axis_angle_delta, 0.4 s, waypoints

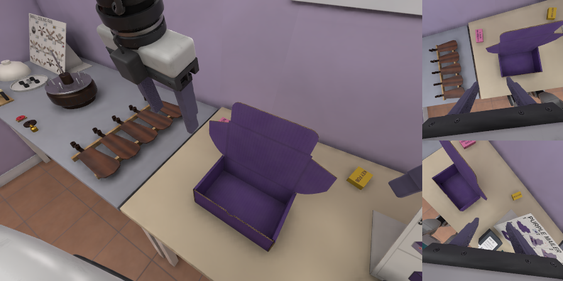R 401 -207 332, 26 1 -97, 48 -87 12, 80. L 401 207 332, 26 2 -96, -24 -97 -9, 80. Base. Camera 145 29 570, 65 25 -71, 36 -93 0

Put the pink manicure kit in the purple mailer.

right position: 0.0 0.0 0.0; rotation: 0.16 -0.95 -0.27 0.8
left position: 0.0 0.0 0.0; rotation: -0.17 0.96 0.21 0.5
base: -0.1 0.0 -2.0
